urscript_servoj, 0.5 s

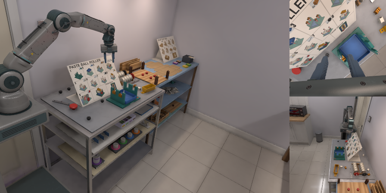R joints 5 43 4 65 -2 67 -55, 714 -33 305, 10 1 -99, 79 -61 7, 44. Torso joints 595. Base. Camera -294 -1007 804, 74 47 -48, 58 -81 12
servoj([0.0929, 0.7515, 0.0665, 1.1283, -0.0315, 1.1611, -0.9528])
rq_move(153)
set_torso([0.595])
set_base([0.000, 0.000, 0.0000])

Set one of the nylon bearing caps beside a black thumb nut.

servoj([-0.1495, 0.7032, -0.0411, 1.0795, 0.0093, 1.1978, -0.2989])
set_base([0.000, 0.000, 0.0004])
